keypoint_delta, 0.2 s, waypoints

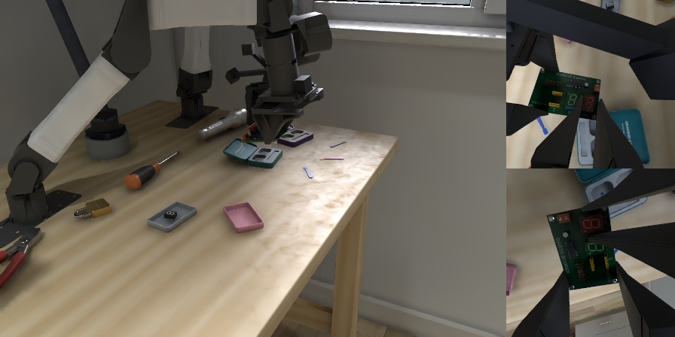R 37 342 910, 18 98 2, 53 -11 84, 59. L -5 330 958, -22 73 -64, -80 24 55, 20. Camera 441, -1 42 91, 100 2 0

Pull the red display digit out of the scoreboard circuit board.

R500500500505499508495501491 L500506500497501502504498497
